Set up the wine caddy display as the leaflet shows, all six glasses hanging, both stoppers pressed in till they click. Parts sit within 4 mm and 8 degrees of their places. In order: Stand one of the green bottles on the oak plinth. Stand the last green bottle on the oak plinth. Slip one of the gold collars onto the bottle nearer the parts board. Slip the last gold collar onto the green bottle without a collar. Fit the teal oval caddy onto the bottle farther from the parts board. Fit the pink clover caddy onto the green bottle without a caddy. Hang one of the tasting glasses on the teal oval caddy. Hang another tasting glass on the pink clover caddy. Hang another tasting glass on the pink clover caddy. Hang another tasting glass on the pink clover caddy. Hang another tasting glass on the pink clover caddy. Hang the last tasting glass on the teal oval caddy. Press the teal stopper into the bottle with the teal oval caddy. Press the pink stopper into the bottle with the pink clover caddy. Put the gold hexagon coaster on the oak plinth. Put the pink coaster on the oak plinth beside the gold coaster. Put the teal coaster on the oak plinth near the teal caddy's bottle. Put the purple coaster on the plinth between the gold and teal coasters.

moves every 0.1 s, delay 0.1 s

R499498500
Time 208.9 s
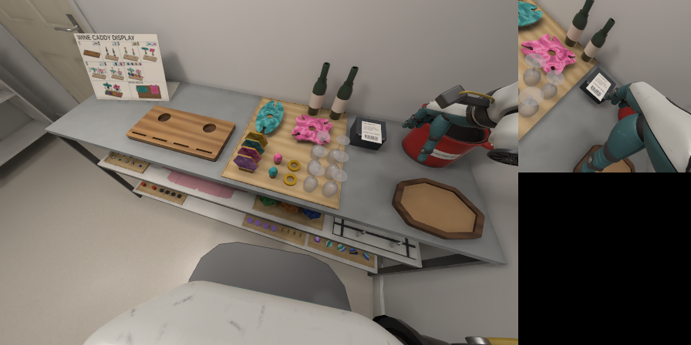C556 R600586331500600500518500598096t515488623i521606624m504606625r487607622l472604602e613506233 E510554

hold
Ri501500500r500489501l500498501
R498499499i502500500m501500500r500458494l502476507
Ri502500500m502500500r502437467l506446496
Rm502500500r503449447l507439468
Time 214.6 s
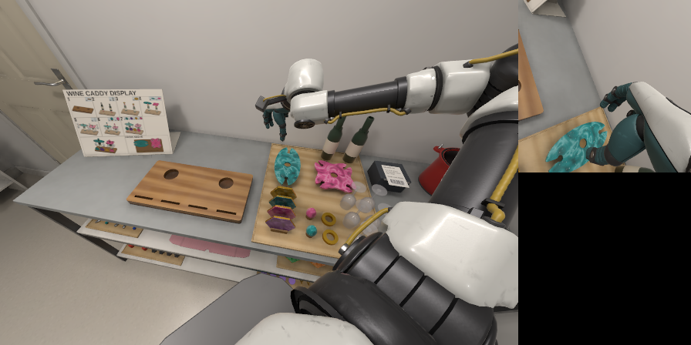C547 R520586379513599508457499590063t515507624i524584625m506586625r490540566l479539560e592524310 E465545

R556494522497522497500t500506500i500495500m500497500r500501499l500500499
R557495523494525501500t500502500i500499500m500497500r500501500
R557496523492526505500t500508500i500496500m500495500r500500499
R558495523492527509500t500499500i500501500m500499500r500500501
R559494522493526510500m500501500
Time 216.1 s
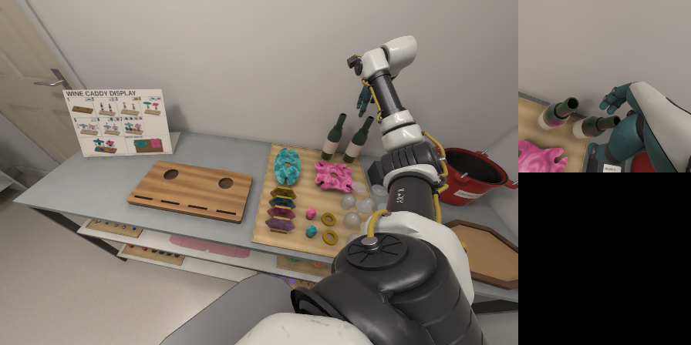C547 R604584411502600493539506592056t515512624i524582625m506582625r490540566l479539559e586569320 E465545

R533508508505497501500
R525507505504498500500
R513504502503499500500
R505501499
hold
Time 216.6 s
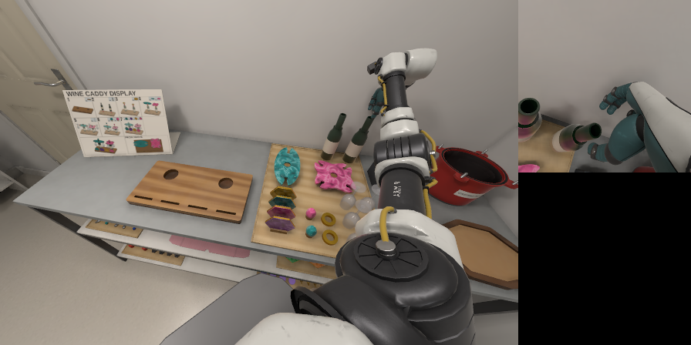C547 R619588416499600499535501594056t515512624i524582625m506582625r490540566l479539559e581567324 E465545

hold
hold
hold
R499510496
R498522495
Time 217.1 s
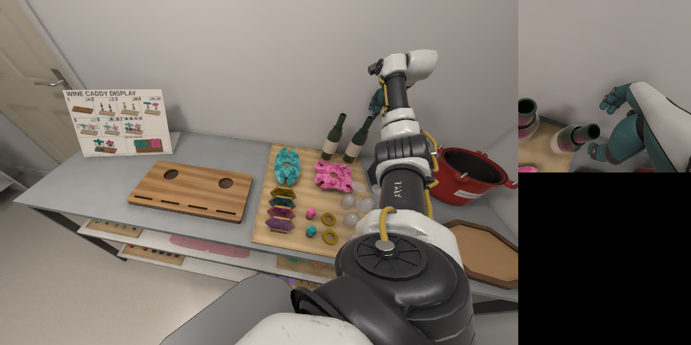C547 R619589417500600500536500593056t515512624i524582625m506582625r490540566l479539559e582567323 E465545

R498532494
R498534494501500500500
R498534495
R498531496
R498525497
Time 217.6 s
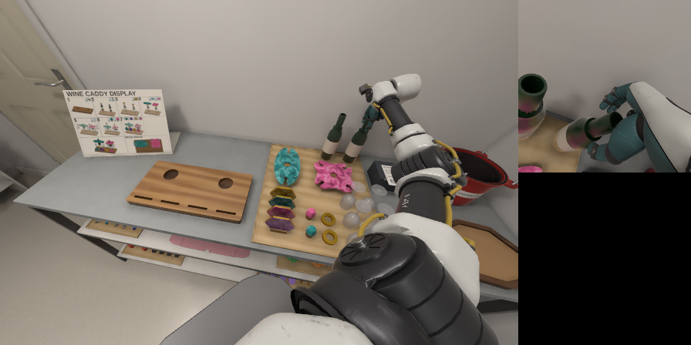C547 R619605416500600500536500593056t515512624i524582625m506582625r490540566l479539559e592569314 E465545

R499518497
R499509497
R499502496
hold
hold
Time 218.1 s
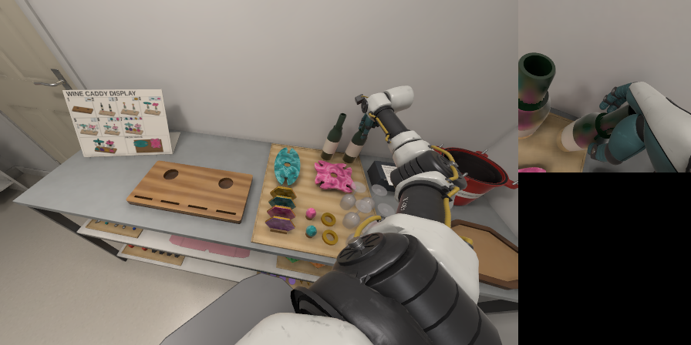C547 R619612416500600500536500593056t515512624i524582625m506582625r490540566l479539559e592572313 E465545

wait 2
Rt500506500i500494500m500494500
Rt500512500i500488500m500488500
Rt500512500i500488500m500488500
Rt500499500i500488500m500488500
Rt501508498i499498499m500498498r500500499
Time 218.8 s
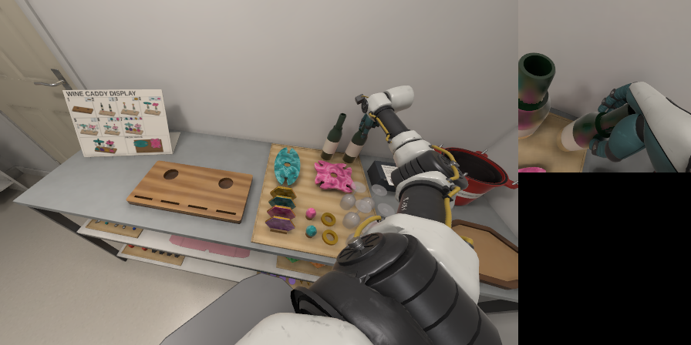C547 R619612416500600500536500593041t515517625i524573626m506573626r490540566l479539559e593571313 E465545

Rt502519496i499496498m500496497r500500497l500500498
Rt502530493i499495498m500495497l501500497
Rt502525494i499491498m500491497r500500497
Rt501524494i498486497m500487496r500500497l501501497
Rr500500497
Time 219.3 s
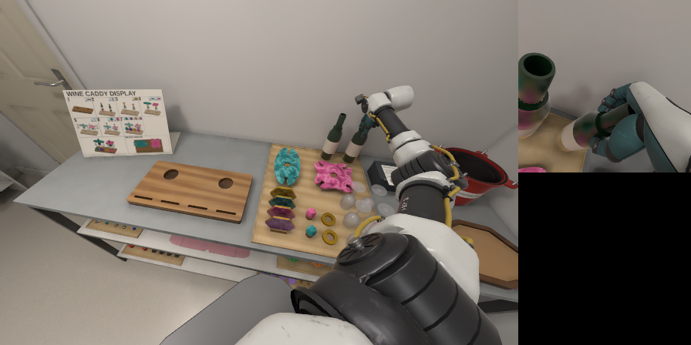C547 R619612416500600500536500593039t515520624i524574625m506574625r490540563l479539557e593572313 E465545

Rr500500497l500500498
Rt502524494r500500497l500500498
hold
R499496497r500501497l500501498
R499486497
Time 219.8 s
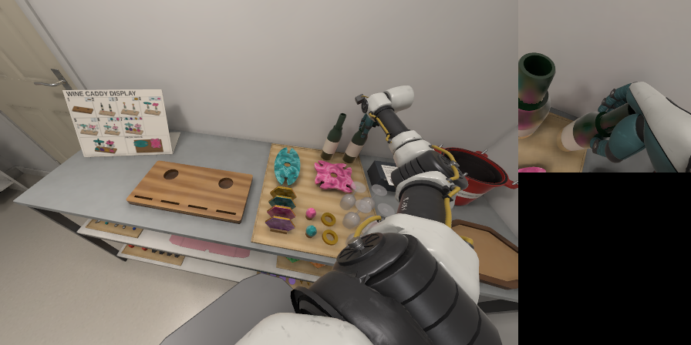C547 R619612416500600500536500593039t515520624i524573625m506574625r490540559l479540553e593572313 E465545

R498472497
R498455497
R497446496r500501499l500501499
R495447495
R494451495
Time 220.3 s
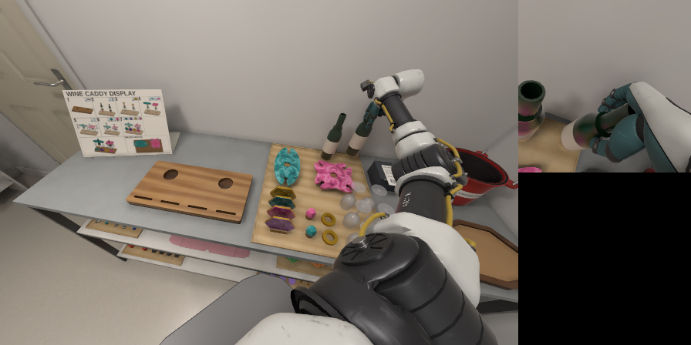C547 R618596416500600500536500593039t515520624i524573625m506574625r490541557l478541551e589568317 E465545

R494454496r499501499
R492453496
R489452496500501499500
R485448496
R480445496500502500500
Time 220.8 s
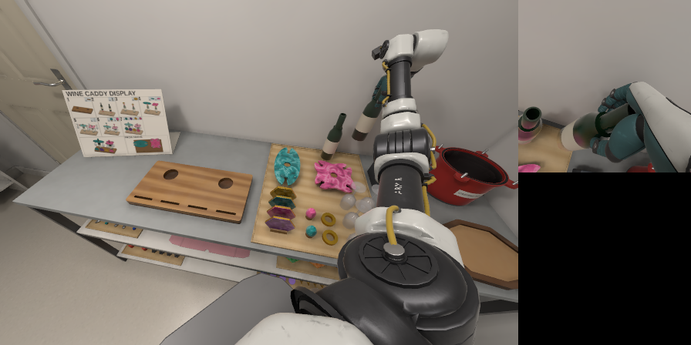C547 R616575415500600500536500593039t515520624i524573625m506574625r490542556l478542551e578563326 E465545

R474445495500502500500
R469448495501502499500
R464458496
R461468497502501499500
R454476499
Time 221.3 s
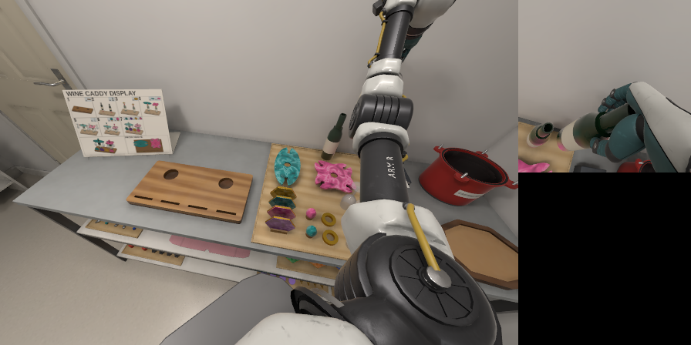C547 R603551415501600501539499592039t515520624i524573625m506574625r490542556l478542551e563549335 E465545

R447482501502500499500
R441489502
R440495503501499500500
R441499504501498500500
R442503504501498500500
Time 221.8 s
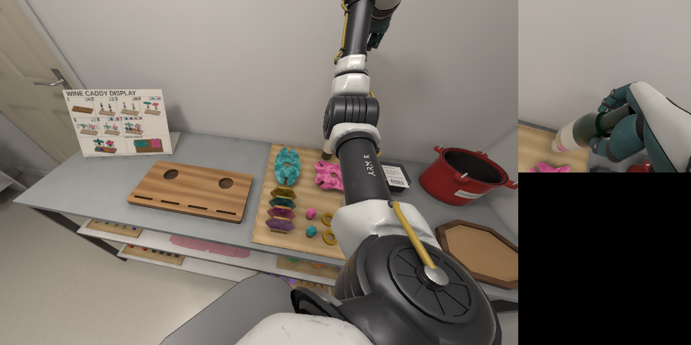C547 R577544416502600504539496592039t515520624i524573625m506574625r490542556l478542551e549552338 E465545

R443506503501497500500
R442507502501496500500
R442507501501495500500
R442508499501494500500
R442508496501492500500
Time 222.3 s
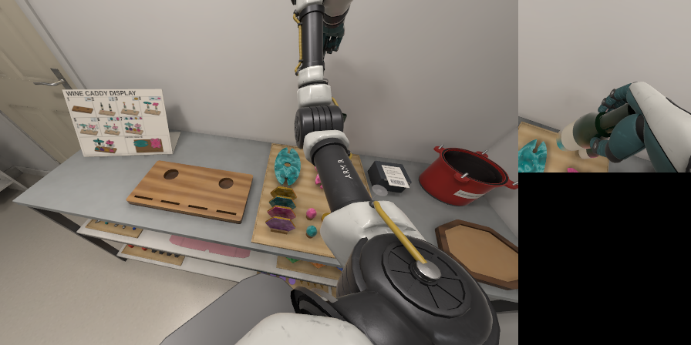C547 R549548419502600506533494594039t515520624i524573625m506574625r490542556l478542551e534559339 E465545

R442508494501490500500
R443507492501489500500
R443507490500488500500
R443507488501487500500
R442508487501486500500
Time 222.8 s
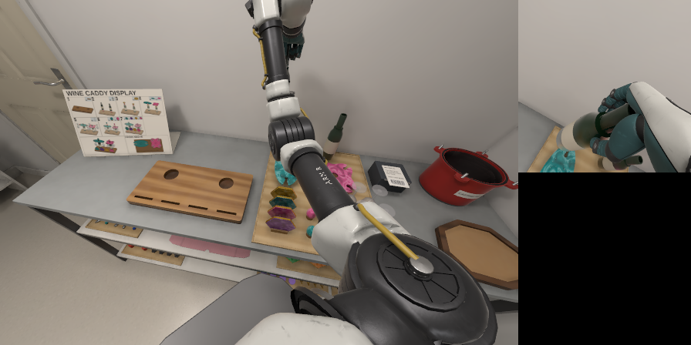C547 R520554417502600507517493598039t515520624i524573625m506574625r490542556l478542551e519566337 E465545

R443507486501484500500
R443507484501483500500
R445507482501483500500
R445507481500483501500
R445507481500482501500
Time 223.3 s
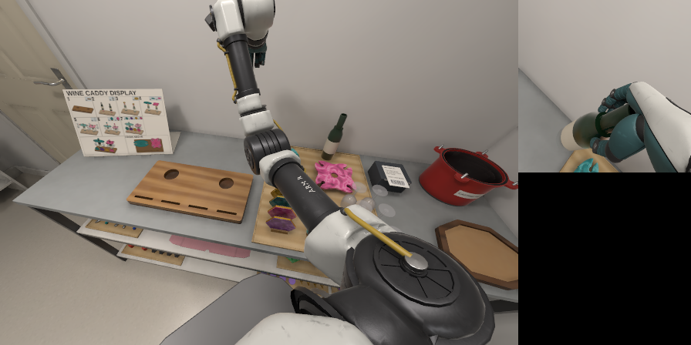C547 R492559411500600509490491599039t515520624i524573625m506574625r490542556l478542551e506572332 E465545

R445508480501481501500
R445508479501480500500
R446508478501480500500
R445509478501481501500
R446511479501481501500
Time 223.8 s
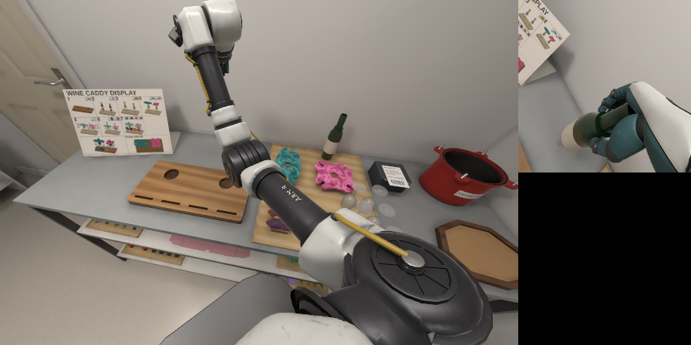C547 R464564402497600509459490591039t515520624i524573625m506574625r490542556l478542551e494575325 E465545

R447512479501481501500
R448514479501482501500
R448517478501482501500
R449520478501482501500
R453525479501484502500
